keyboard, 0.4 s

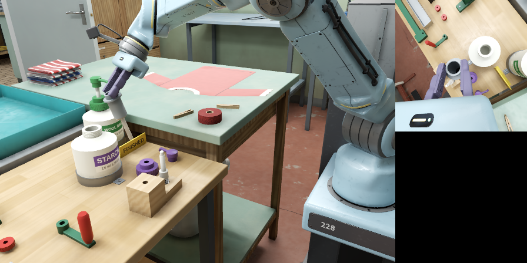R -208 230 726, -56 73 -38, -53 4 85, 28. Base. Camera 475, -2 43 90, 100 4 0

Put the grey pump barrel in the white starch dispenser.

> a31 r25 w6 k2 e19 j10 x28
